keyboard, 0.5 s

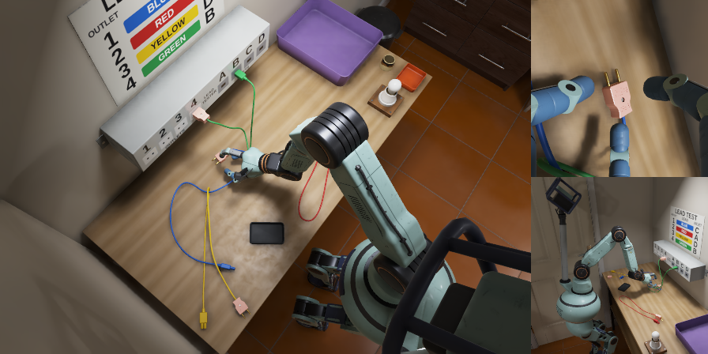R -69 1136 536, -75 58 31, 7 -40 91, 47, tips 0 -32 147, 27 15 146, -27 16 146. Base. Camera 1978, 4 92 39, 100 -4 0

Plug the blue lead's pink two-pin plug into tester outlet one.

> d5 r10 w24 q20 j2 z5
